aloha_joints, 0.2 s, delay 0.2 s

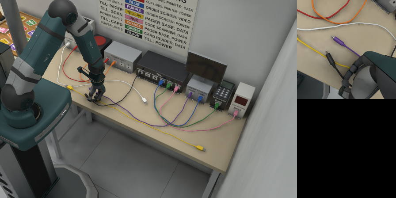R joints -76 40 125 16 0, 126 335 866, -14 -59 -79, 19 77 -61, 0, tips 18 38 107, 19 52 108, 7 45 63. Torso joints 711. Base. Camera 775 -483 2039, -26 62 -74, 89 45 6
[-1.333, 0.691, 2.178, 0.278, -0.002, 0.00, 0.018, 0.038, 0.107, 0.019, 0.052, 0.108, 0.007, 0.045, 0.063, 0.711, 0.000, 0.000, 0.000]

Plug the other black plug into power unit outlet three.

[-1.334, 0.692, 2.176, 0.279, 0.000, 0.33, 0.013, 0.012, 0.115, 0.015, 0.082, 0.116, 0.006, 0.044, 0.071, 0.711, 0.000, 0.000, 0.000]
